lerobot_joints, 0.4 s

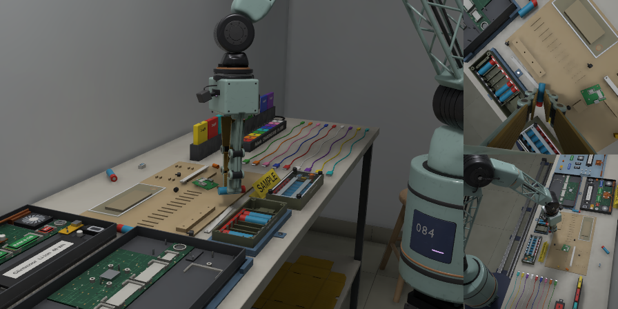R joints 24 29 118 10 33 -13, 641 -232 886, 5 8 -100, -32 -94 -9, 17. Torso joints 15. Base. Camera 1403 696 1299, -61 -74 -28, -78 63 2
{"j1.pos": 23.6, "j2.pos": 28.8, "j3.pos": 118.0, "j4.pos": 9.9, "j5.pos": 32.8, "j6.pos": -13.0, "grip.pos": 9, "t1.pos": 15.3, "forward.pos": 0.0, "left.pos": 0.0, "turn_left.pos": 0.0}

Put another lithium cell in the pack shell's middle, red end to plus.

{"j1.pos": 19.3, "j2.pos": 30.0, "j3.pos": 114.2, "j4.pos": 5.5, "j5.pos": 39.0, "j6.pos": -41.0, "grip.pos": 5, "t1.pos": 15.3, "forward.pos": -0.1, "left.pos": -0.1, "turn_left.pos": 0.0}
